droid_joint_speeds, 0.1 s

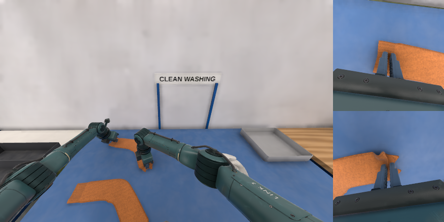R joints 64 -15 -80 42 61 -82 121, 496 108 814, 1 1 -100, -90 -43 -1, 8. L joints 56 31 -49 44 58 -54 -5, 677 352 819, 47 -7 -88, -16 -99 0, 7. Torso joints 420. Base. Head 0 30. Camera 119 0 1373, 87 0 -50, 0 -100 0

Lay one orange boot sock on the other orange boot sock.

[0.02, -0.03, 0.02, -0.09, 0.01, 0.03, -0.06, 0.94, -0.01, -0.03, -0.01, 0.01, -0.03, 0.01, 0.05, 0.94, 0.000, 0.000, 0.000, 0.00, 0.00, 0.00]
